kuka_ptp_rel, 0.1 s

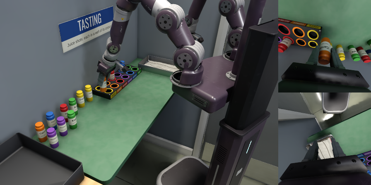R joints -5 33 -11 139 0 19 -5, 361 -163 149, 0 0 -100, -17 98 0, 44. L joints 26 34 8 118 32 -1 -33, 442 375 123, 31 16 -94, -43 91 1, 36. Torso joints 749. Base. Camera -466 854 706, 66 -52 -54, -61 -79 2

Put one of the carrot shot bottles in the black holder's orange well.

L: PTP_REL {A1 -1.57, A2 1.64, A3 -2.96, A4 1.56, A5 7.14, A6 -0.56, A7 -5.67}
L: GRIP(33.6)
